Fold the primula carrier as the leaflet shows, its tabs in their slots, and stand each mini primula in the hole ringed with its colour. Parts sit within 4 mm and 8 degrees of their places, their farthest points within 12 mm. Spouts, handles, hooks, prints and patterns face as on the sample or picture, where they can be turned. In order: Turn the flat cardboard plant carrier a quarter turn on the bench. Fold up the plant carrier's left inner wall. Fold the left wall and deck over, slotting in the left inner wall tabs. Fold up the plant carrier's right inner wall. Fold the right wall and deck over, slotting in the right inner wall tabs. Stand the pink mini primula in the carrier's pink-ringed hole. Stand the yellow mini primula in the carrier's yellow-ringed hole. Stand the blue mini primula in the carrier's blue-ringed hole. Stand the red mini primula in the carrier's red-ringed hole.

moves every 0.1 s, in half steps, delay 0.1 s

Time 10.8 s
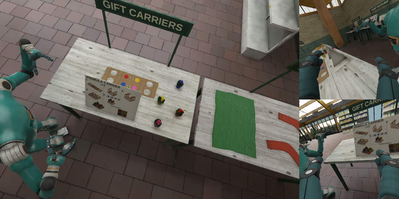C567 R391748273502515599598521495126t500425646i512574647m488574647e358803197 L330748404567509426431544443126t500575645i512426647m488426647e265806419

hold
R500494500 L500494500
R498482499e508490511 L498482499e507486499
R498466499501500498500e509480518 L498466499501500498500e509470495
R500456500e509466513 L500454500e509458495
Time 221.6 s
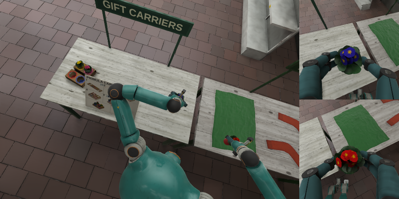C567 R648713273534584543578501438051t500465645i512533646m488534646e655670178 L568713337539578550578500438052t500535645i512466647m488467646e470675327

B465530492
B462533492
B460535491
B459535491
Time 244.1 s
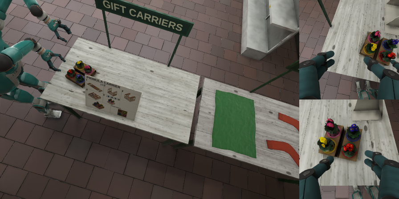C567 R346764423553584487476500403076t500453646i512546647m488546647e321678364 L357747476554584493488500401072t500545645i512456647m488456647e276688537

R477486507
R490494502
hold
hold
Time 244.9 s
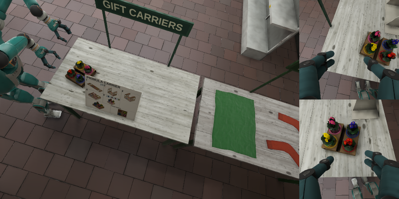C567 R342761424553584487476500403076t500453646i512546647m488546647e320677365 L357747476554584493488500401072t500545645i512456647m488456647e276688537

hold
hold
hold
hold
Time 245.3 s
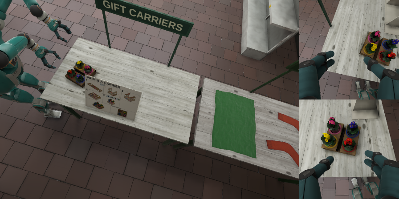C567 R342761424553584487476500403076t500453646i512546647m488546647e321677365 L357747476554584493488500401072t500545645i512456647m488456647e276688537

done
